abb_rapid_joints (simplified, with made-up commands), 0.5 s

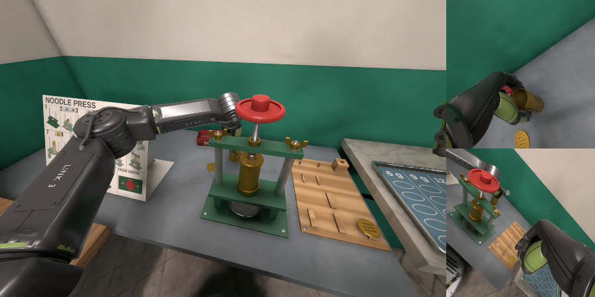R joints 137 59 -68 119 114 -107 57, 285 -213 1101, 0 1 -100, 98 20 0, 0, tips 21 44 80, 18 48 125, 6 44 75, -10 40 66, -22 38 60. L joints 98 20 -93 80 -116 74 -115, 612 55 837, 0 0 -100, -100 -3 0, 47, tips 15 -10 124, 23 -74 126, 6 -71 126, -10 -40 66, -21 -39 60. Torso joints 225. Base. Head 10 38. Camera 107 14 1207, 78 14 -62, 17 -98 0
T_ROB_R: MoveAbsJ [137.0,58.9,-67.7,118.6,114.3,-107.5,57.4], v10, fine, tool0;
T_ROB_R: g_MoveTo 0.0;
T_ROB_R: Set_thumb [20.7,43.8,80.3];
T_ROB_R: Set_index [17.6,47.7,124.5];
T_ROB_R: Set_middle [6.3,43.7,74.7];
T_ROB_R: Set_ring [-10.1,40.2,66.3];
T_ROB_R: Set_little [-22.3,38.4,60.1];
T_ROB_L: MoveAbsJ [98.1,20.1,-92.8,79.9,-115.7,74.4,-114.6], v10, fine, tool0;
T_ROB_L: g_MoveTo 47.4;
T_ROB_L: Set_thumb [15.1,-10.5,124.4];
T_ROB_L: Set_index [23.5,-74.4,125.6];
T_ROB_L: Set_middle [5.9,-71.4,126.0];
T_ROB_L: Set_ring [-10.0,-40.0,66.0];
T_ROB_L: Set_little [-21.0,-39.3,59.6];
Set_torso [224.7];
Set_base [0.0,0.0,0.0];
Set_head [10.0,38.0];

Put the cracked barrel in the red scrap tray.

T_ROB_R: Set_thumb [20.7,43.9,80.1];
T_ROB_R: Set_index [17.3,48.3,125.3];
T_ROB_R: Set_middle [6.0,43.2,75.0];
T_ROB_R: Set_ring [-10.2,40.5,66.2];
T_ROB_R: Set_little [-22.3,38.4,60.0];
T_ROB_L: MoveAbsJ [98.1,20.1,-92.8,80.0,-115.7,74.5,-114.5], v10, fine, tool0;
T_ROB_L: g_MoveTo 27.8;
T_ROB_L: Set_thumb [16.1,-35.3,120.9];
T_ROB_L: Set_index [22.7,-61.9,123.4];
T_ROB_L: Set_middle [5.8,-58.3,122.1];
T_ROB_L: Set_ring [-10.0,-40.5,63.5];
T_ROB_L: Set_little [-21.0,-39.3,57.6];
Set_head [9.8,38.0];
